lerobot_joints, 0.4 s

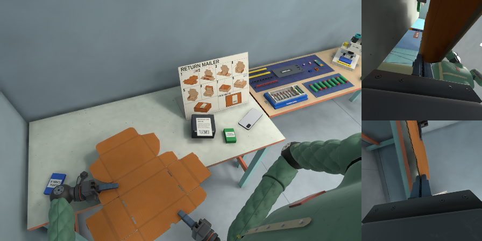R joints 26 25 -107 118 -69 -90 4, 370 94 91, 97 25 -6, 6 0 100, 3. L joints 13 36 -24 81 125 -98 -12, 614 261 87, -37 -93 -2, -6 0 100, 3. Torso joints 839. Base. Camera 174 268 1007, 50 -37 -78, -55 -83 4
{"right_j1.pos": 26.0, "right_j2.pos": 25.3, "right_j3.pos": -107.0, "right_j4.pos": 117.7, "right_j5.pos": -68.9, "right_j6.pos": -90.4, "right_j7.pos": 4.2, "right_grip.pos": 2, "left_j1.pos": 13.2, "left_j2.pos": 35.6, "left_j3.pos": -23.8, "left_j4.pos": 80.8, "left_j5.pos": 125.3, "left_j6.pos": -97.9, "left_j7.pos": -12.3, "left_grip.pos": 2, "t1.pos": 838.7, "forward.pos": 0.0, "left.pos": 0.0, "turn_left.pos": 0.0}

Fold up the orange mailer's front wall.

{"right_j1.pos": 28.9, "right_j2.pos": 27.3, "right_j3.pos": -99.9, "right_j4.pos": 123.0, "right_j5.pos": -44.8, "right_j6.pos": -85.2, "right_j7.pos": 1.8, "right_grip.pos": 0, "left_j1.pos": 17.3, "left_j2.pos": 33.7, "left_j3.pos": -23.1, "left_j4.pos": 78.5, "left_j5.pos": 117.7, "left_j6.pos": -97.1, "left_j7.pos": -26.4, "left_grip.pos": 0, "t1.pos": 837.8, "forward.pos": 0.0, "left.pos": 0.0, "turn_left.pos": 0.0}
